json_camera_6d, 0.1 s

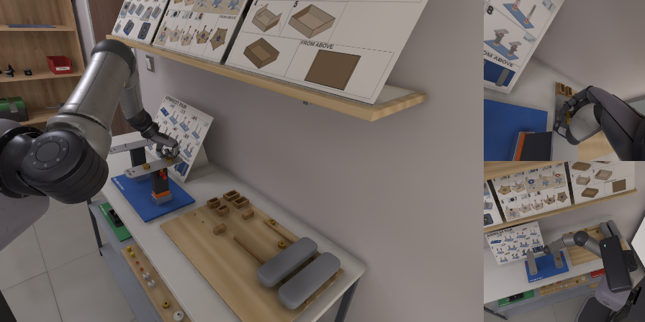R -260 -5 1007, -5 88 48, 99 -2 13, 0, tips 15 33 90, 16 44 91, 6 36 58, -9 34 52. Base. Camera 655, 5 -88 -47
{"arm": {"position": [-0.260, -0.005, 1.007], "rotation": [-0.120, -0.480, 0.869, 0.992, -0.015, 0.129], "gripper": 0.000, "thumb": [0.015, 0.033, 0.090], "index": [0.016, 0.044, 0.091], "middle": [0.006, 0.036, 0.058], "ring": [-0.009, 0.034, 0.052]}, "base": [0.000, 0.000, 0.000]}

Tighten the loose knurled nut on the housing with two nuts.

{"arm": {"position": [-0.260, -0.005, 1.007], "rotation": [-0.119, -0.480, 0.869, 0.992, -0.014, 0.128], "gripper": 0.009, "thumb": [0.014, 0.020, 0.091], "index": [0.013, 0.059, 0.091], "middle": [0.006, 0.037, 0.062], "ring": [-0.009, 0.034, 0.055]}, "base": [0.000, 0.000, 0.000]}
